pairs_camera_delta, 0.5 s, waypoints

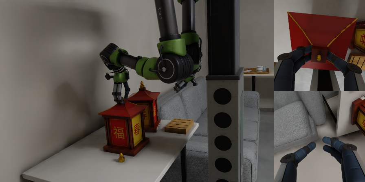R 278 -9 1580, -51 73 46, -63 5 -77, 16, tips 0 -17 145, 12 16 147, -12 16 147. L -68 43 1130, 6 98 18, 48 -19 86, 28, tips 0 22 144, 12 -23 146, -12 -23 146. Base. Camera 1299, -8 -98 -19

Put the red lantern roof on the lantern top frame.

R: position x=+0 y=+0 z=+0 rotation rx=-0.1 ry=+0.2 rz=+0.3 grip=-1 thumb thumb_x=+0 thumb_y=+0 thumb_z=+0 index index_x=+0 index_y=+0 index_z=+0 middle middle_x=+0 middle_y=+0 middle_z=+0 | L: position x=+1 y=+0 z=+0 rotation rx=+0.0 ry=+0.0 rz=-0.1 grip=+4 thumb thumb_x=+0 thumb_y=+3 thumb_z=+0 index index_x=+0 index_y=-2 index_z=+0 middle middle_x=+0 middle_y=-2 middle_z=+0 | base forward=+0 left=+0 turn_left=+0.0
